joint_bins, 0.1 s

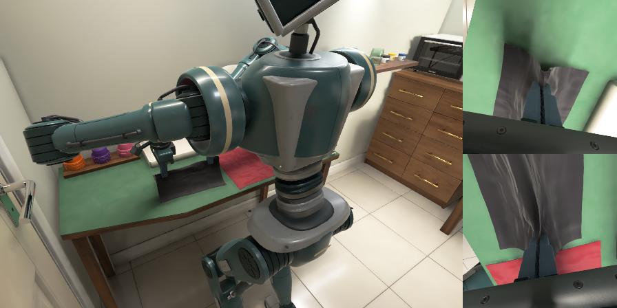R joints 96 -4 -121 99 -90 58 15, 338 61 812, 3 0 -100, 100 -6 3, 2. L joints 68 63 -94 126 65 -76 -26, 344 242 816, 6 1 -100, 100 -4 6, 2. Torso joints 381. Base. Camera -383 434 1374, 70 -46 -55, -54 -84 2

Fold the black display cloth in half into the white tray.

133 129 131 131 130 131 128 7 132 131 132 132 131 125 128 7 127 128 128 128
